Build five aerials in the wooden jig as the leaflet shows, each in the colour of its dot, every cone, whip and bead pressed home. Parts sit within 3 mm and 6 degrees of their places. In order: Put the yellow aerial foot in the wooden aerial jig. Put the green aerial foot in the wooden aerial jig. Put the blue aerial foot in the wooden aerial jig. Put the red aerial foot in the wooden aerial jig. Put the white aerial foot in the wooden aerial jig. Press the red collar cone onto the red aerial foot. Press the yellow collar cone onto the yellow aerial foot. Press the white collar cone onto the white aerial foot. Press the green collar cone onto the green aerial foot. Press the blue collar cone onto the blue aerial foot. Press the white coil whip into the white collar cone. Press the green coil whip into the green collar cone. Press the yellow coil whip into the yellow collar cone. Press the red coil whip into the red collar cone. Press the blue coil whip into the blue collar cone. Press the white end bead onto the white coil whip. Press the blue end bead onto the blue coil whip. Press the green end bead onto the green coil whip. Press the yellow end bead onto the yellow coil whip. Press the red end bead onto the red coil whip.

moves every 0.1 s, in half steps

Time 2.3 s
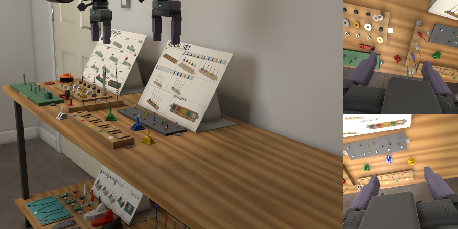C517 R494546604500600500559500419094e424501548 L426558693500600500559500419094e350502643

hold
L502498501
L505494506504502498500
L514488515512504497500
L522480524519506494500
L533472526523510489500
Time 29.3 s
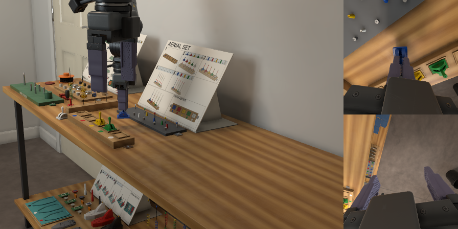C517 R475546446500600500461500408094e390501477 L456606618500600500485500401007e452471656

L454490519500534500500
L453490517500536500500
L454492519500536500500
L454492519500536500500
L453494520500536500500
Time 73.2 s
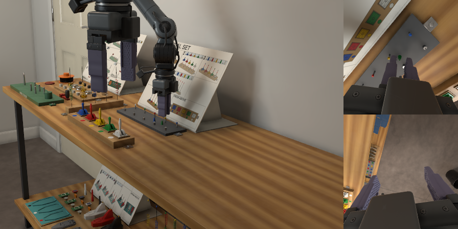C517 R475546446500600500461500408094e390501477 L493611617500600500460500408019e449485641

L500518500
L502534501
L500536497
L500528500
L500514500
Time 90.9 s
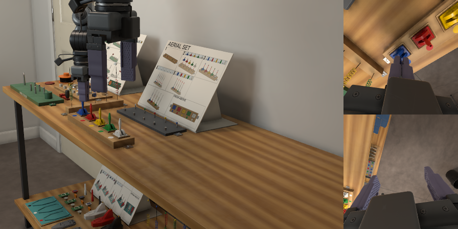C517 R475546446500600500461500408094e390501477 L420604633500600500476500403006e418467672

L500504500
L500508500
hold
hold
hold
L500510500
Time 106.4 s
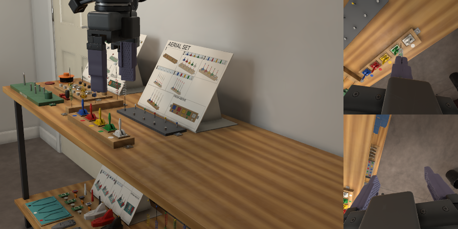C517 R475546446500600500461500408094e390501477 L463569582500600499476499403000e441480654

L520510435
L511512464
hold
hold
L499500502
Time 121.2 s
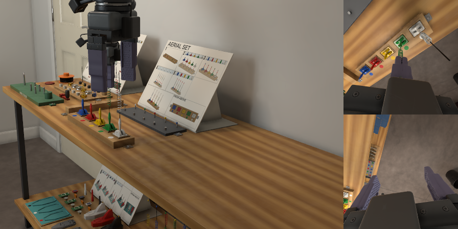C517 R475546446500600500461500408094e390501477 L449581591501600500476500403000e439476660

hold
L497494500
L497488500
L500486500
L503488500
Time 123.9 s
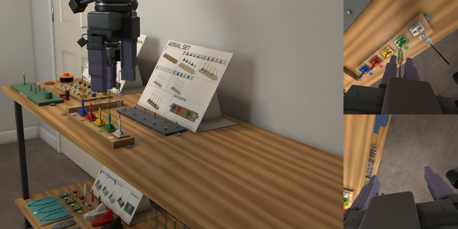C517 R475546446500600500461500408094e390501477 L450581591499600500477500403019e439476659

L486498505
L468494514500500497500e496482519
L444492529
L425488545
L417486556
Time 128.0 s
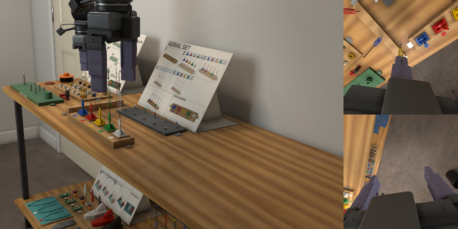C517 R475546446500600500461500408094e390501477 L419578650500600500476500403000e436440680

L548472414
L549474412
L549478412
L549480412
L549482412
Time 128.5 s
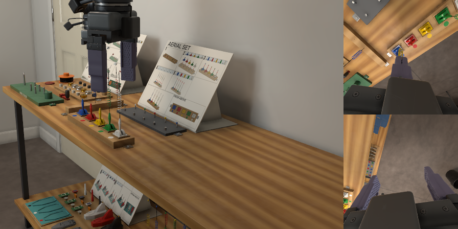C517 R475546446500600500461500408094e390501477 L432571626500600500476500403000e439443678

L549486412e513554475
L548492411
L544500423
L529510447
L517512470
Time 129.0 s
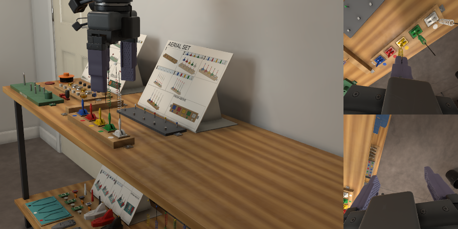C517 R475546446500600500461500408094e390501477 L444570605500600500476500403000e441459671

hold
L501502498
hold
hold
hold
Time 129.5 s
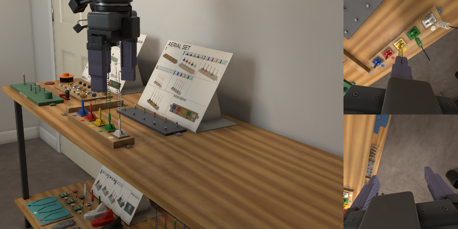C517 R475546446500600500461500408094e390501477 L445571603500600500476500403000e441461670

L482500504
L467500508
L467502508
L482506504
L492508501
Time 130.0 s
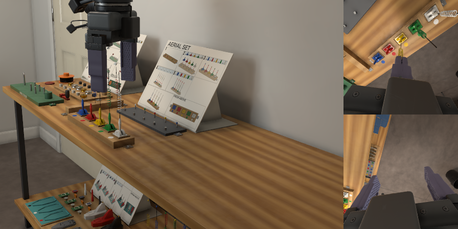C517 R475546446500600500461500408094e390501477 L439572605500600500476500403000e440459671

L497510500
L500512500
L500512500
L500508500
hold
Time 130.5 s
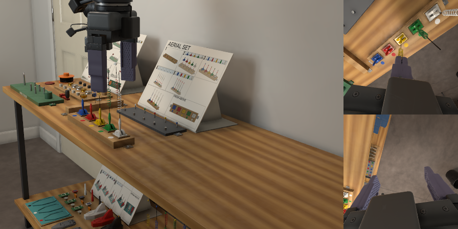C517 R475546446500600500461500408094e390501477 L439575605500600500476500403000e439461670

hold
hold
L500514500
L500528500
L498528499
L500522500
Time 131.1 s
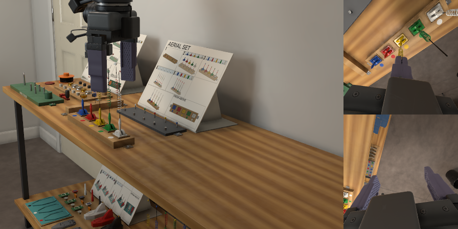C517 R475546446500600500461500408094e390501477 L439580605500600500476500403000e438464669

L500518500
L500516500
L500516500
L500514500
L497502500
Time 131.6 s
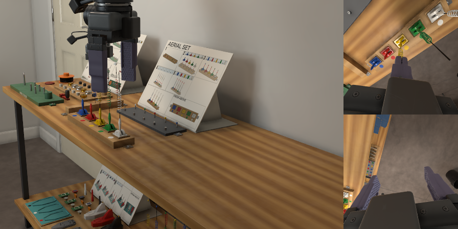C517 R475546446500600500461500408094e390501477 L439581605500600500476500403000e437465669

L497494500
L497492500
L500494500
hold
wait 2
L500504500
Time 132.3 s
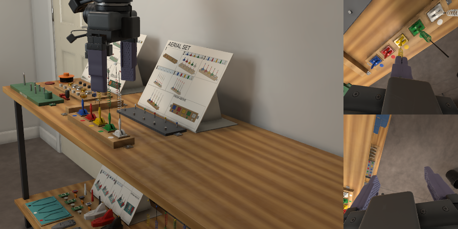C517 R475546446500600500461500408094e390501477 L439580605500600500476500403000e438464669

L500508500
hold
L500502500
L500502500
hold
L500502500500500500519
hold
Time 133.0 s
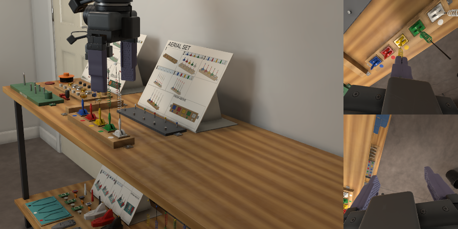C517 R475546446500600500461500408094e390501477 L439581605500600500476500403000e437465669

hold
hold
L500500500
hold
L504500501
L527498500
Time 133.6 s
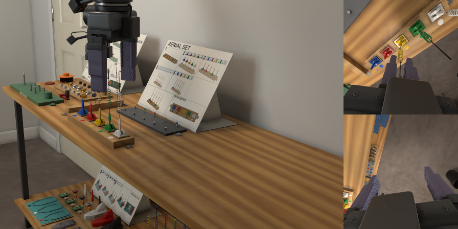C517 R475546446500600500461500408094e390501477 L439581605500600500476500403019e437465669

L551496508
L552492538
L536486573
L514484597
L499486600
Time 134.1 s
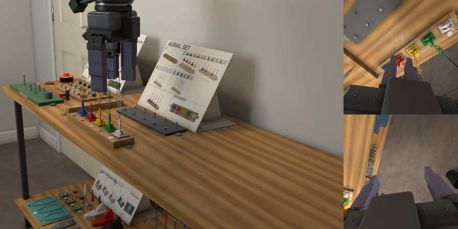C517 R475546446500600500461500408094e390501477 L449578619500600500476500403019e440454673

L489486601
L485486603
L483488604
L483490601
L484490600
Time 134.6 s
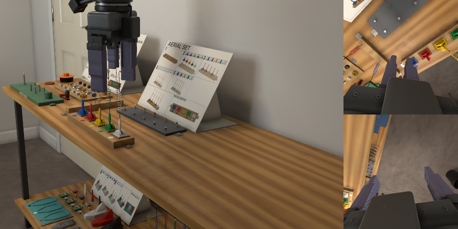C517 R475546446500600500461500408094e390501477 L446575644500600500476500403019e441435679

L487490602
L489492603
L490496602
L494500600
L497506592
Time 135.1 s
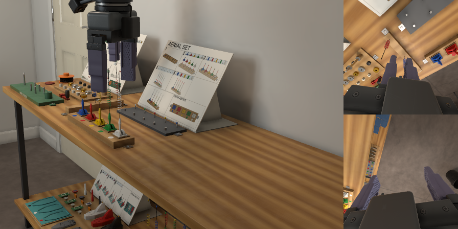C517 R475546446500600500461500408094e390501477 L442573675500600500476500403019e442428679

L501524563
L500546530
L500562507
L499568502
L500562500
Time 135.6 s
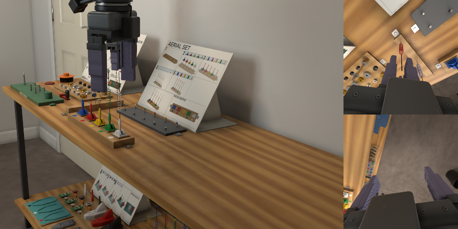C517 R475546446500600500461500408094e390501477 L442586684500600500476500403019e437441679

L501548498
L500526500
hold
L502500501
hold
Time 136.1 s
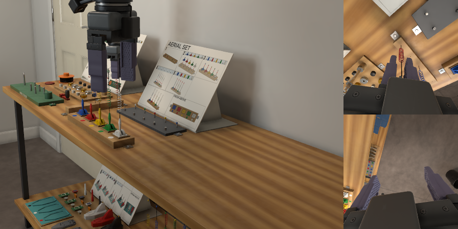C517 R475546446500600500461500408094e390501477 L442593684500600500476500403019e435448678

L500500500500500500481
hold
hold
hold
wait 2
L500496500
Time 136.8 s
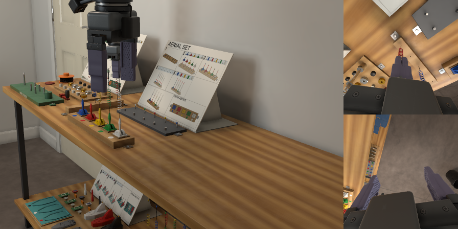C517 R475546446500600500461500408094e390501477 L442593684500600500476500403001e435448678

L500474500
L501450496
L497444473
L493452445
L489460420
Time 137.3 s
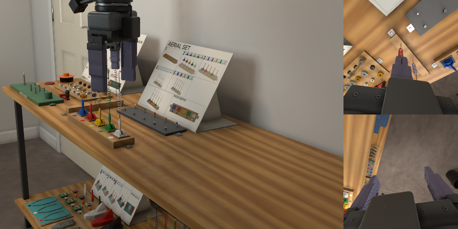C517 R475546446500600500461500408094e390501477 L442581678500600500476500403000e439436679

L490466409
L489470403
L487472402
L489476400
L489480400
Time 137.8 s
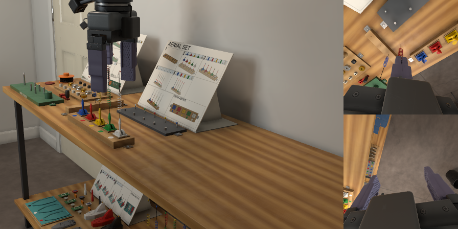C517 R475546446500600500461500408094e390501477 L439573652500600500476500403000e442432679

L487482399
L488484397
L487488399
L488496405
L491506427
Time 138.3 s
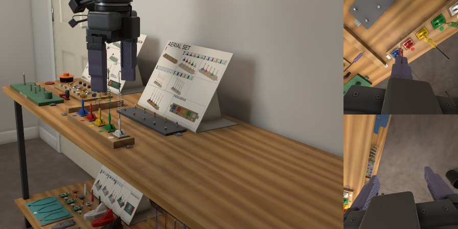C517 R475546446500600500461500408094e390501477 L435569624500600500476500403000e439442678

L495512452e498544486
L496510478
L500504493
hold
hold
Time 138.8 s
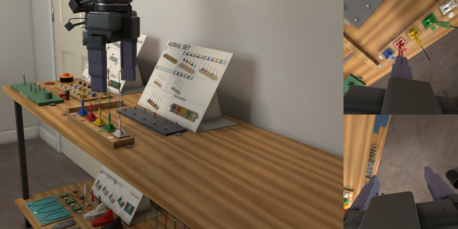C517 R475546446500600500461500408094e390501477 L434571617500600500476500403000e439449676

hold
L482500504
L467500508
L470502508
L482506504
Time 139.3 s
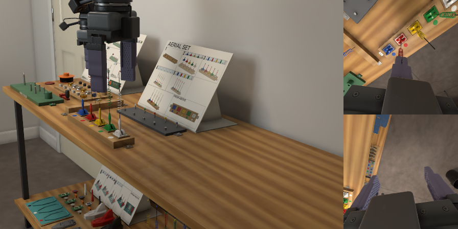C517 R475546446500600500461500408094e390501477 L429571619500600500476500403000e438448677

L492510501
L497510500
L500512500
L500512500
L500508500
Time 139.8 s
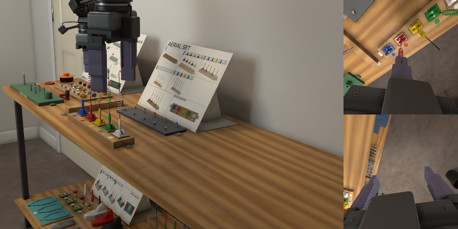C517 R475546446500600500461500408094e390501477 L428574619500600500476500403000e437450676

hold
hold
hold
L500514500
L500528500
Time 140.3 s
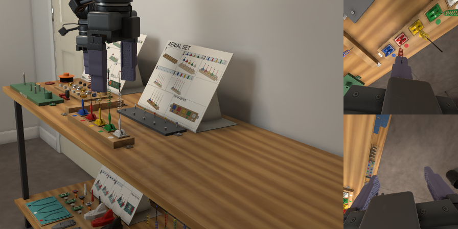C517 R475546446500600500461500408094e390501477 L428577619500600500476500403000e436451676

L498528499
L500522500
L500518500
L500516500
hold
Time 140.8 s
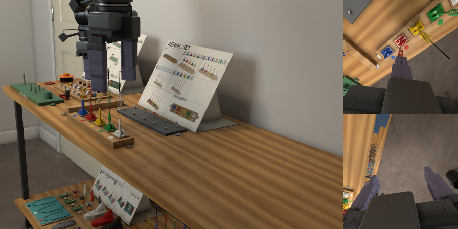C517 R475546446500600500461500408094e390501477 L428581619500600500476500403001e435455675

hold
L500502500
L500494500
L500492500
L500494500
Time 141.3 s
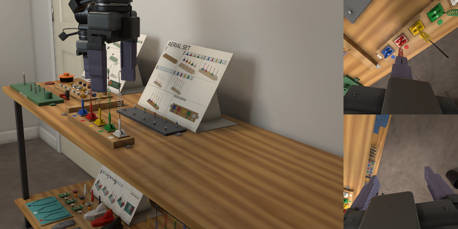C517 R475546446500600500461500408094e390501477 L428580619500600500476500403000e435454675

hold
hold
hold
L500504500
L500510500
hold
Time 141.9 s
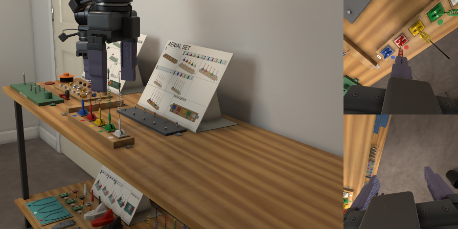C517 R475546446500600500461500408094e390501477 L428580619500600500476500403000e435455675

hold
hold
hold
L500502500500500500519
hold
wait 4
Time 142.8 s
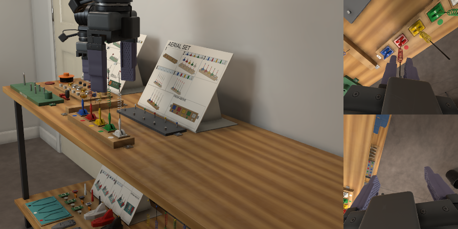C517 R475546446500600500461500408094e390501477 L428581619500600500476500403019e435455675

hold
hold
L514500501
L540498497
L549492511
L533486539
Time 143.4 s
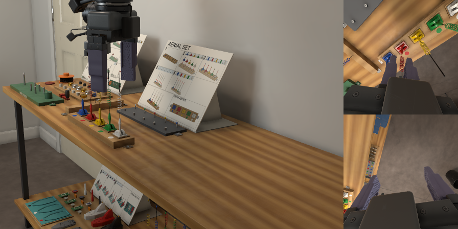C517 R475546446500600500461500408094e390501477 L436580621500600500476500403019e437454675

L505482568
L479480584
L464480590
L461482595
L462486596
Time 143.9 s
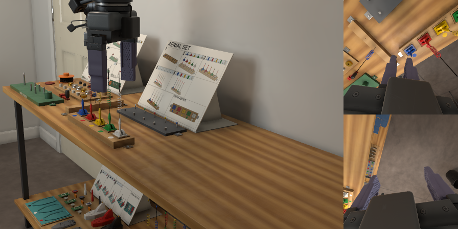C517 R475546446500600500461500408094e390501477 L429574645500600500476500403019e439438679

L465488596
L469492596
L476498594
L485514575
L491536546
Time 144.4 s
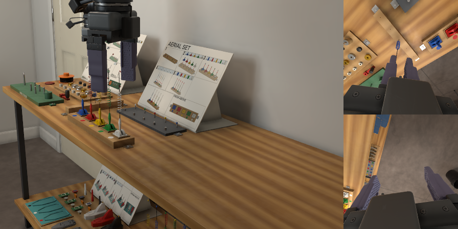C517 R475546446500600500461500408094e390501477 L423575668500600500476500403019e439431680

L497556518
L500566503
L500566500
L500556500
L500536500
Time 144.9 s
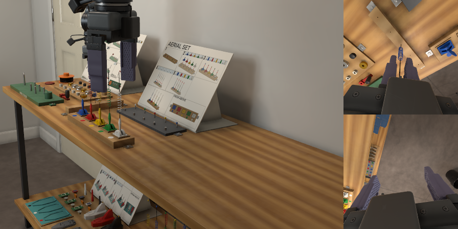C517 R475546446500600500461500408094e390501477 L422592669500600500476500403019e433446679

L501516498
hold
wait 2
L499500502500500500481
hold
hold
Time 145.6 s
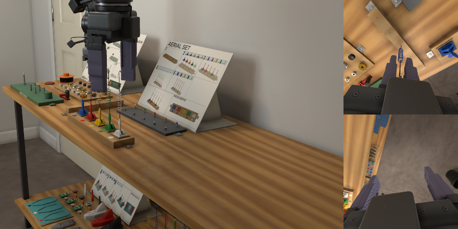C517 R475546446500600500461500408094e390501477 L422593669500600500476500403019e432448679

hold
hold
hold
L500486500
L500464500
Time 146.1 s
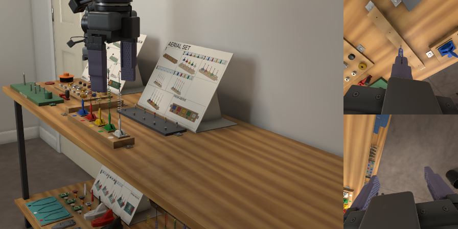C517 R475546446500600500461500408094e390501477 L422592669500600500476500403000e432447679

L501448491
L502444470
L502450447
L503458428
L506464418
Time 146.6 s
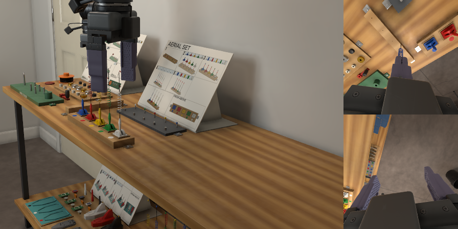C517 R475546446500600500461500408094e390501477 L423579661500600500476500403000e438436680

L506468413
L504474414
L504478414
L503486425
L503496445
